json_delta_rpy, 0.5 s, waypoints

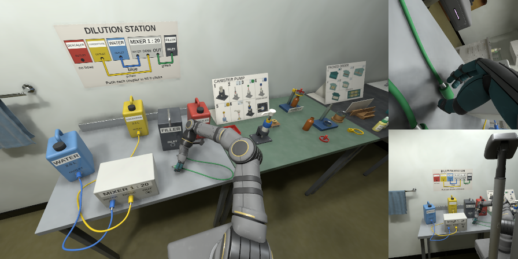R 484 88 18, 9 38 -92, -90 43 9, 32, tips 13 17 104, 20 62 105, 6 61 105. Base. Camera 21 135 658, 73 -21 -65, -27 -96 0

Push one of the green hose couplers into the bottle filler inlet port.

{"arm": {"position": {"x": 0.2, "y": 0.8, "z": -4.2}, "rotation": {"roll": -0.3, "pitch": -0.1, "yaw": -0.2}, "grip": 0.29, "thumb": {"thumb_x": -0.4, "thumb_y": 4.2, "thumb_z": -0.1}, "index": {"index_x": 0.0, "index_y": -5.0, "index_z": 0.0}, "middle": {"middle_x": 0.0, "middle_y": -5.0, "middle_z": 0.0}}, "base": {"forward": -0.8, "left": -0.7, "turn_left": 0.0}}
